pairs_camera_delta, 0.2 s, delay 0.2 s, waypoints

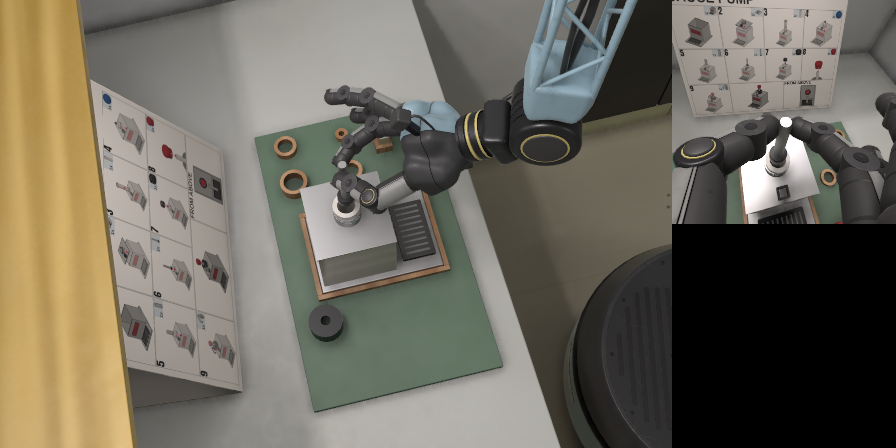R 15 -73 1165, -82 17 55, 5 -93 36, 6, tips 0 -16 174, 30 95 176, 0 14 177, -30 95 176. Camera 1307, -7 -41 -91

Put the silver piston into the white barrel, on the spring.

position x=-1 y=+2 z=+7 rotation rx=+0.0 ry=+0.2 rz=+0.4 grip=-6 thumb thumb_x=+0 thumb_y=+28 thumb_z=-15 index index_x=+0 index_y=+0 index_z=+0 middle middle_x=+0 middle_y=-43 middle_z=-27 ring ring_x=+0 ring_y=+0 ring_z=+0
